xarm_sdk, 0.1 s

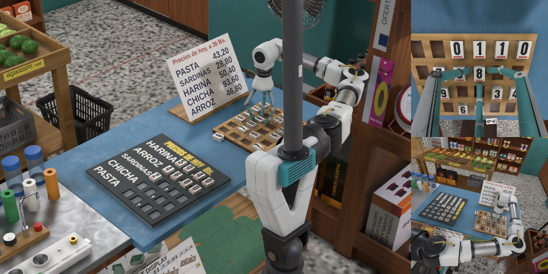R 552 -469 29, 0 0 -100, -45 -89 0, 42, tips 0 -27 200, 24 14 200, -24 13 200. Base. Camera -830 1106 1383, 60 -56 -57, -67 -74 1
arm.set_servo_cartesian([552.4, -469.3, 28.9, -179.9, 0.3, -27.0])
arm.set_gripper_position(206)
arm.move_thumb(0.0, -27.4, 199.8)
arm.move_index(24.2, 14.2, 200.0)
arm.move_middle(-23.9, 13.3, 200.2)
base.move(0.0, 0.0, 0.0)

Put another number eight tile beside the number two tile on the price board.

arm.set_servo_cartesian([552.3, -469.4, 28.6, -179.9, 0.3, -27.0])
arm.set_gripper_position(157)
arm.move_thumb(0.0, -20.4, 199.8)
arm.move_index(17.2, 10.2, 200.0)
arm.move_middle(-17.0, 10.3, 200.2)
base.move(0.0, -0.1, 0.0)
